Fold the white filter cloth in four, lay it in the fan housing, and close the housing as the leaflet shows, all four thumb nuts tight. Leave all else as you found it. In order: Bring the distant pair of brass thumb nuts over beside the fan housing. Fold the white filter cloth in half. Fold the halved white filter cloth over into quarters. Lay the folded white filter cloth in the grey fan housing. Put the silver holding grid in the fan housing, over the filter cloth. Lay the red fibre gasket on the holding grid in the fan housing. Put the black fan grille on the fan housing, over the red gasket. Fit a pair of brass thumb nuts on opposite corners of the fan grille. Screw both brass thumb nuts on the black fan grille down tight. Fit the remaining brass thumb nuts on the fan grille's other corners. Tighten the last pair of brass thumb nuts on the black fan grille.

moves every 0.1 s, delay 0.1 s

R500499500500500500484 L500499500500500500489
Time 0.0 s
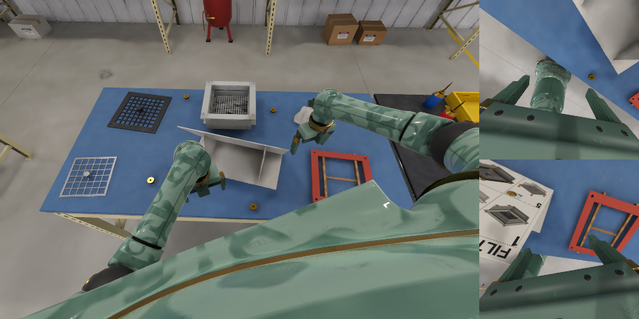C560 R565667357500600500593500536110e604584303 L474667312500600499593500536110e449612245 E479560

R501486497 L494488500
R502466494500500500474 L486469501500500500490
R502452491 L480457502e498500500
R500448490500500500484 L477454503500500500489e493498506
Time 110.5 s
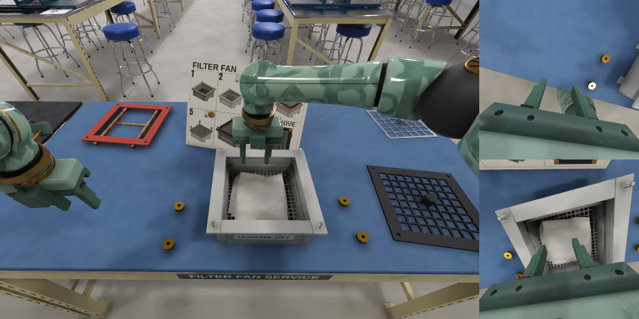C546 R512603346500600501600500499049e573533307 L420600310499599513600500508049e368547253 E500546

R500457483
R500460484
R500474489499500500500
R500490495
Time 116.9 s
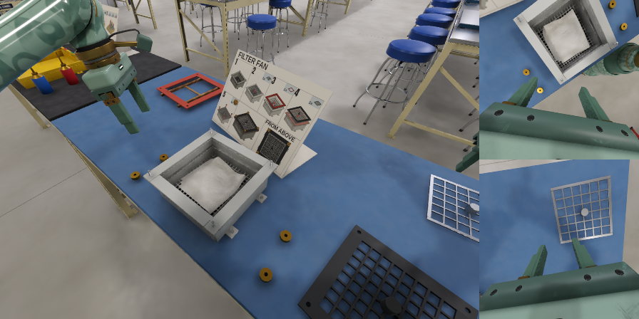C546 R649603333513598516583498445049e639542252 L446576354522597496501496400081e401545296 E500546

R556506497504507499500 L511490518503519496500
R552506497504507499500e500499506 L510490516503518497500
R533503498 L506493510502511498500
hold
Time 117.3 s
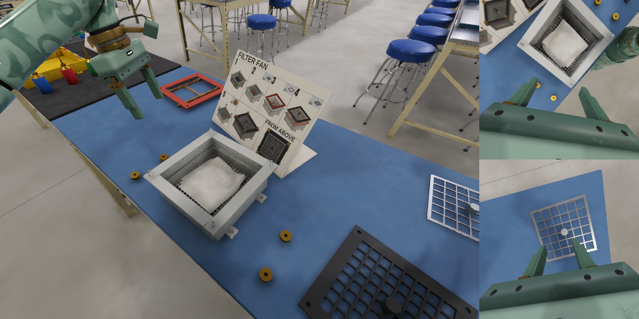C546 R669605331514597519578500438049e638542253 L450572360525597493477499403081e410543301 E500546

hold
R498499501
hold
R500503500
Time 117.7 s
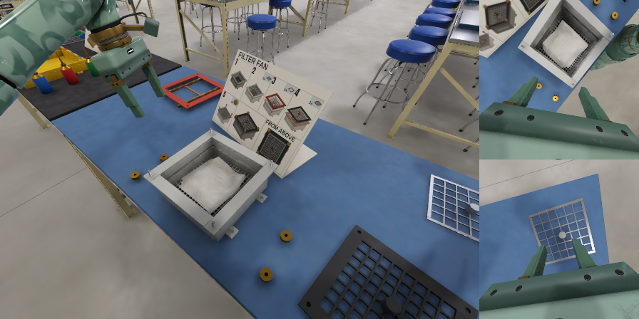C546 R669605332515597519578500438049e638542253 L450572361525597494477500403081e410543301 E500546

R501517500
R501533500
R502541500
R502542500
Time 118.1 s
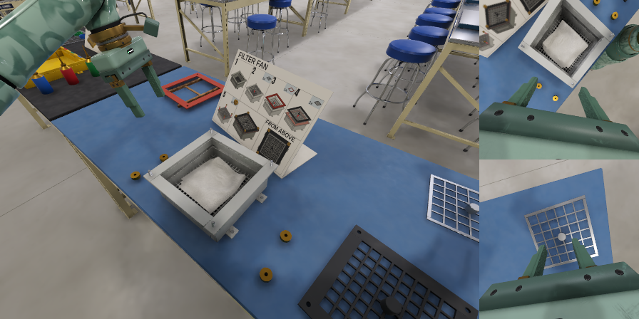C546 R670617332515597519578500438049e638545256 L450572361525597494477500403081e410543301 E500546

R502540500
R501538500
R501530500
R500521500
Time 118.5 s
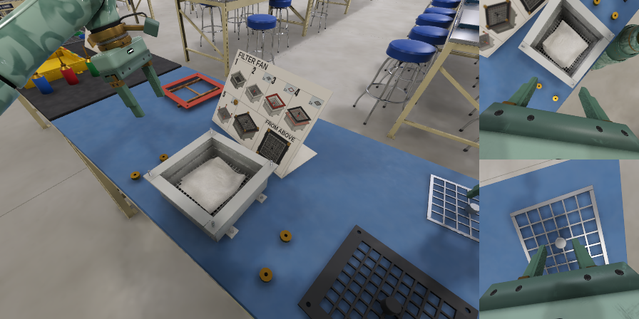C546 R670633332515597519578500438049e635551261 L450572360525597494477500403081e410543301 E500546

R500517499
R500515499
R500509499
hold
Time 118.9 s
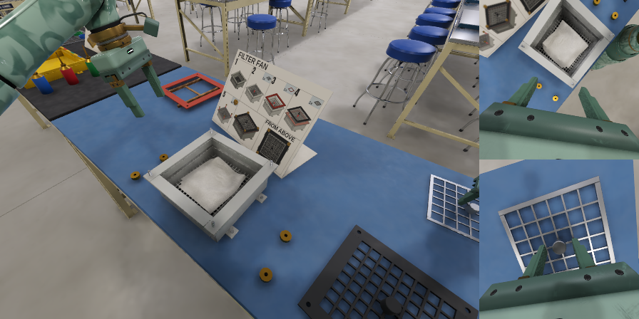C546 R670640332515597519578500438049e634553263 L450572360525597494477500403081e410543301 E500546

R500499500
R500499500500500500460
R500499500500500500460
R500499499500500500460
R500499499
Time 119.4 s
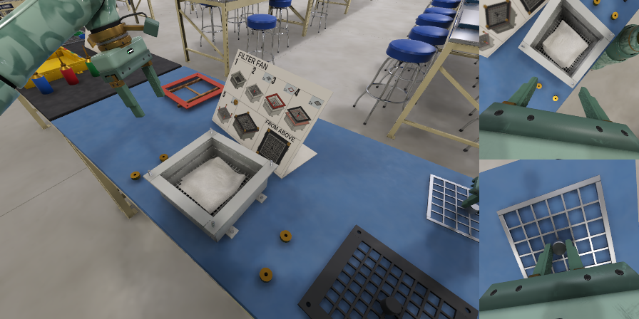C546 R670640332515597519578500438025e634553263 L450572360525597494477500403081e410543301 E500546

hold
hold
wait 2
R500483500
R500467500
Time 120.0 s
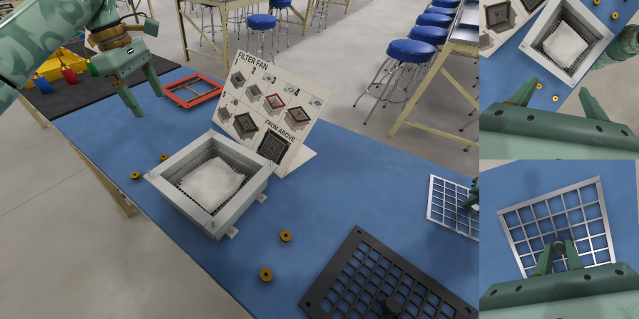C546 R670637332515597519578500438025e634552262 L450572360525597494477500403081e410543301 E500546

R499458499e507480486 L500499499
R499458499
R500458499
R500459500
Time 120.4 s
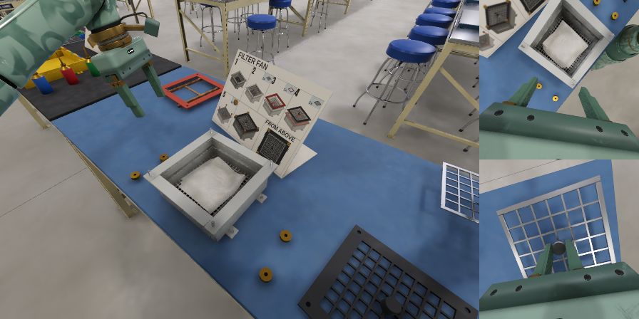C546 R670620332515597519578500438025e637546256 L450572361525597494477500403081e410543301 E500546

R499460500
R499459500
R500459499
R500462499
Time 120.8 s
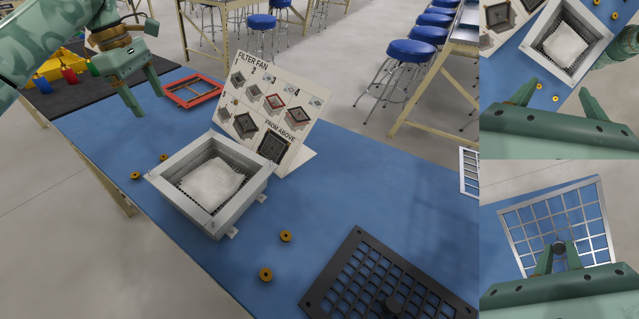C546 R670603332515597519578500438025e638542253 L450572361525597494477500403081e410543301 E500546

R500476500
hold
hold
hold
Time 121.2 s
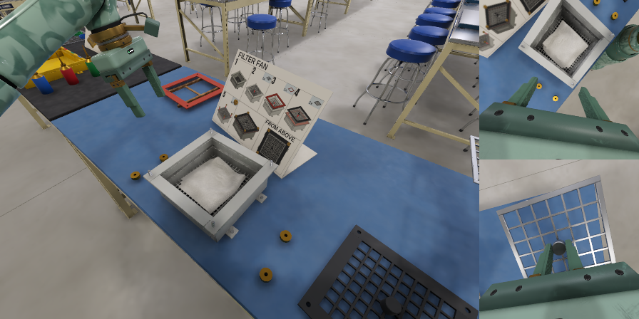C546 R670597332515597519578500438025e638541253 L450572361525597494477500403081e410543301 E500546

hold
R499498499
R487498497500497500500
R466499493500492500500
R451499489500488500500
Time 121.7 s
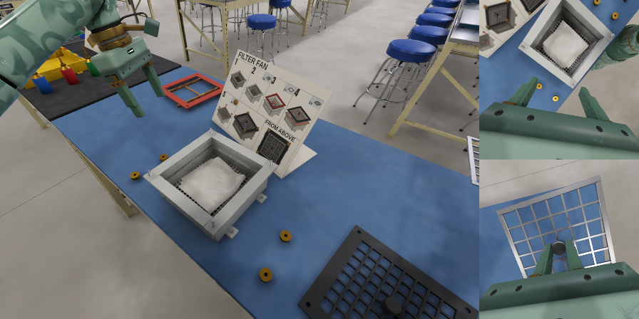C546 R664597331514597520581500442025e639541249 L450572361525597494477500403081e410543301 E500546

R445499487500487500500
R444499488500486501500
R445499488500486501500
R445499488499486501500
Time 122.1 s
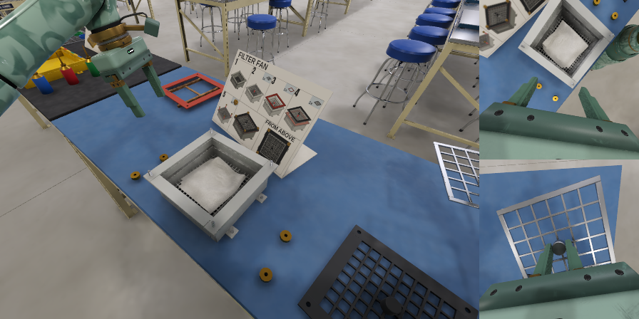C546 R641597326511597523591500459025e641543241 L450572361525597494477500403081e410543301 E500546

R445499488499486501500
R444500488500486501500
R444500487500487501500
R445499487500487501500
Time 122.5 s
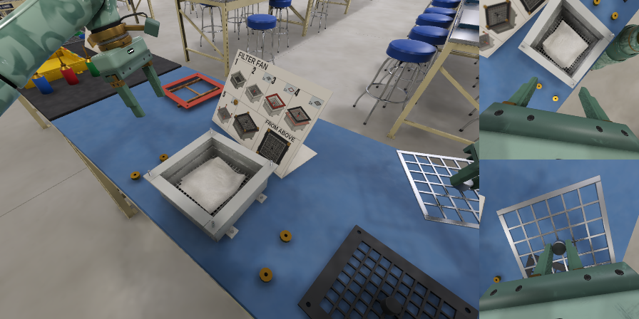C546 R618597321506597524597500477025e641544240 L450572361525597494477500403081e410543301 E500546

R445499488499486501500
R444500488499486500500
R444500489500486500500e496491521 Le500501500
R445499491500486501500
